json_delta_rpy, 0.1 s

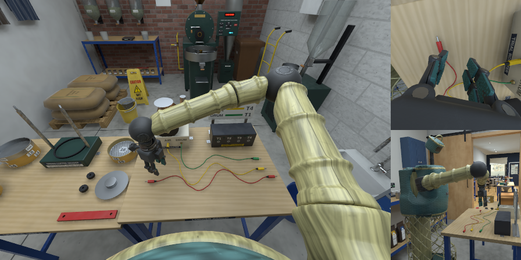R 538 126 81, 7 -3 -100, 87 -49 8, 45. Base. Camera 134 -8 635, 75 -7 -66, -10 -100 0

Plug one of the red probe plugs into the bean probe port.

{"arm": {"position": {"x": -7.6, "y": 2.2, "z": -1.7}, "rotation": {"roll": 1.1, "pitch": 1.1, "yaw": 5.9}}}
